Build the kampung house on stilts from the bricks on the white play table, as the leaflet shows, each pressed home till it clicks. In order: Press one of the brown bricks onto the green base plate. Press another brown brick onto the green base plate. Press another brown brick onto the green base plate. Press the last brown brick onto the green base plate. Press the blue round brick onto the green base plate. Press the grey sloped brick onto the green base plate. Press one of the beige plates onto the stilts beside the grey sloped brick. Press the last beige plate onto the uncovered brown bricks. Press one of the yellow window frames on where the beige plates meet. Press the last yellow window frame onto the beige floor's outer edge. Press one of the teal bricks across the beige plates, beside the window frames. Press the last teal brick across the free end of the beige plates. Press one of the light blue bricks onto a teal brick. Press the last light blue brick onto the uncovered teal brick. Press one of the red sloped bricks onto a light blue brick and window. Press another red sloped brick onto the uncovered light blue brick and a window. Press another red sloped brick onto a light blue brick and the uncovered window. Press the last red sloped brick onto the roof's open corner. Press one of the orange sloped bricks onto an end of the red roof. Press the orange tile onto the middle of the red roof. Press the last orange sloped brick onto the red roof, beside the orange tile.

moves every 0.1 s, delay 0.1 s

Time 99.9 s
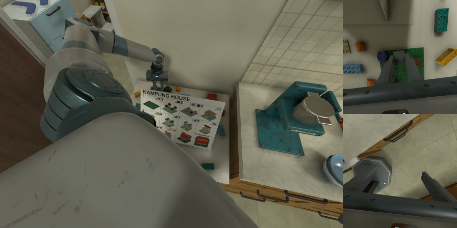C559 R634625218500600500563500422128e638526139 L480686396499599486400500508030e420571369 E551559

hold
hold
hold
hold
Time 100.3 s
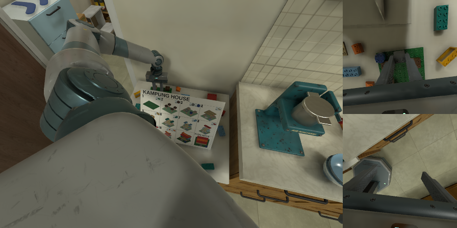C559 R634625218500600500563500422128e638526139 L479688396499599486400500509030e420572369 E551559

hold
L501499499
hold
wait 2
L500506499500501500500
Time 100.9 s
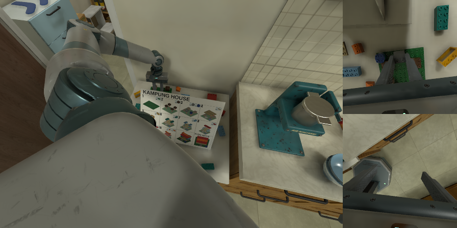C559 R634625218500600500563500422128e638526139 L479688396499599486400500509030e420572369 E551559

L500513500500502500500
L500516500
L500512500
L500507500
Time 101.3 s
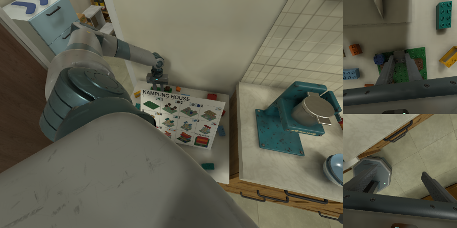C559 R634625218500600500563500422128e638526139 L480693396499599486401500511030e422575369 E551559

L499504499e505501502
L498502499
L497500500
L498500501
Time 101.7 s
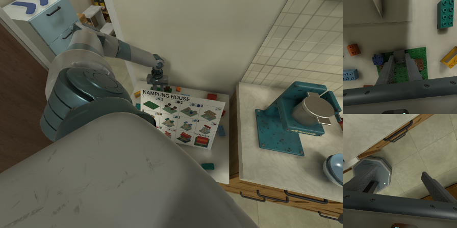C559 R634625218500600500563500422128e638526139 L479694396499599486401500511030e423575370 E551559

L501499502
L503499500
L504499497
L502499495
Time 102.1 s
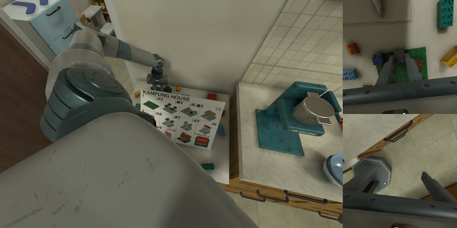C559 R634625218500600500563500422128e638526139 L480694397499599486401500511030e424575370 E551559

L499500495
L497502498
L498505501
L498507501
